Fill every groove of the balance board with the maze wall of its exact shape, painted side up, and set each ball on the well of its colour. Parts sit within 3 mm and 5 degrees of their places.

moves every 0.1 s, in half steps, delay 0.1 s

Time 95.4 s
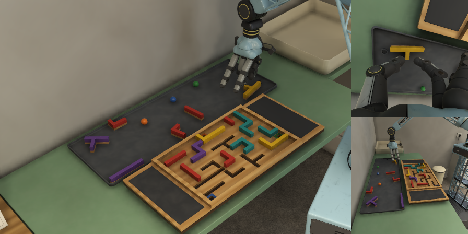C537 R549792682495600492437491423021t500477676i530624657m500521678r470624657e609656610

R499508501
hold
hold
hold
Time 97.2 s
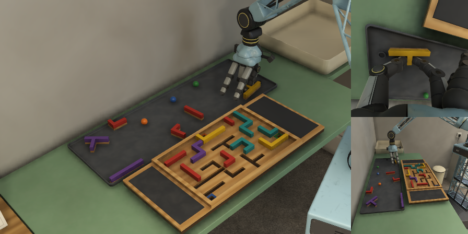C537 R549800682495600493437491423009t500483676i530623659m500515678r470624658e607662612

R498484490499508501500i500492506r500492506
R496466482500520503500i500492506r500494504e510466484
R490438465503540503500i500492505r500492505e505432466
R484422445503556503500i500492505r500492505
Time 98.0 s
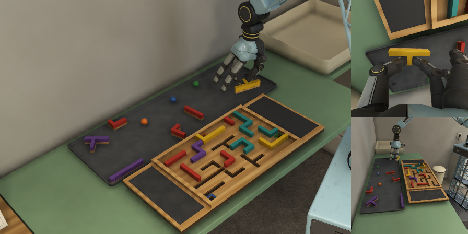C537 R544784667490599501406491467008t500483676i530604672m500515678r470604672e604638598

R478500425501578501500
R479500432503570500500
R481498439503564500500
R481498442501560499500
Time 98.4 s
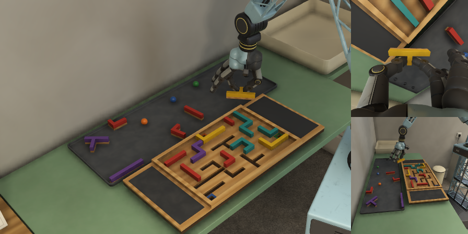C537 R539783652491599509403489523008t500483676i530601673m500515678r470602673e589625585

R484500445501556499500
R484500448503556497500
R484500448503556497500e431484447
R481498448503556497500e444488454
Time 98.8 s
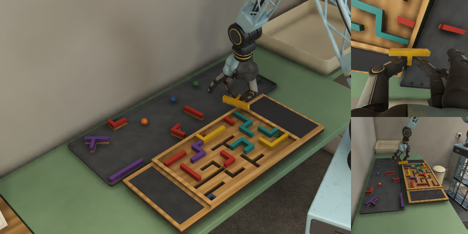C537 R536783640496599514421488561008t500483676i530601673m500515678r470602673e573620574

R484500445503556497500e453490460
R481500445501556496500e451492458
R481500445501558496500e443496453
R481500445501560496500e436500446
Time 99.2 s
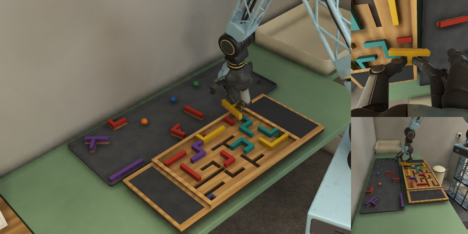C537 R532783629504599516452488587008t500483676i530601673m500515678r470602673e563617565

R479500441501564496500e434502441
R479500438501566496500e436504440
R478500434501572496500e437506441
R476500427501580493500e440510441
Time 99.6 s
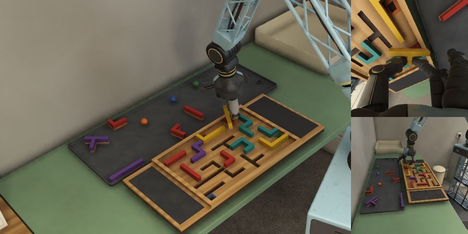C537 R528783617513598513495487599008t500483676i530601673m500515678r470602673e550618553

R474500424498584493500
R474500424498584493500
R478500434497574494500
R484502448499556496500
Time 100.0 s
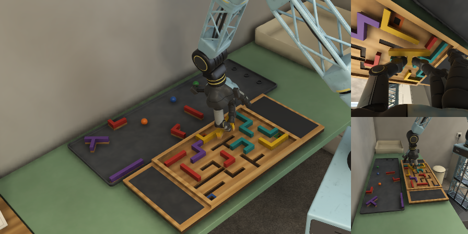C537 R523783602521598503550486585008t500483676i530601673m500515678r470602673e539620542

R490502468499538499500
R496506482499520499500
R498508493
hold
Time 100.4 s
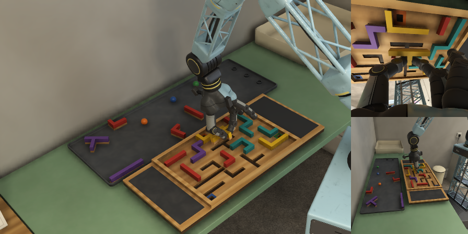C537 R521783593523597496573486566008t500483676i530601673m500515678r470602673e535621538

hold
hold
hold
hold
hold
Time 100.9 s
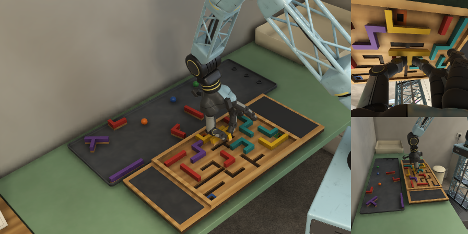C537 R521784593523597495573486566008t500483676i530601673m500515678r470602673e534621538

hold
R499512501501502501500
R497522503503502503500
R500524503
R501518501501500501500
R503514500
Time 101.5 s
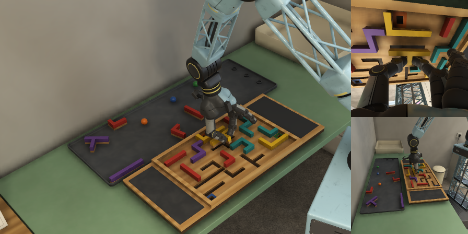C537 R521788594522597496574486566008t500483676i530601673m500515678r470602673e533623539

R501512499
R497508497
R494504497
R493502499
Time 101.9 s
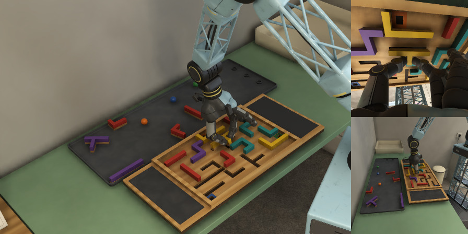C537 R521790594522598496574486566008t500483676i530601673m500515678r470602673e532625540

R496502501501500501500
R500504500506500508500
R503506497510500515500
R506508494513500518500
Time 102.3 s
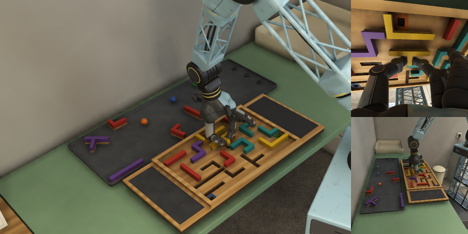C537 R520791594520598498574486565008t500483676i530601673m500515678r470602673e532624540

R507510496514500520500t500503499m500493497r500501499
R506506494510500515500t500501500m500498499r500500499
R503502497506500511500t500499500m500500501r500500501
R501500499m500501500
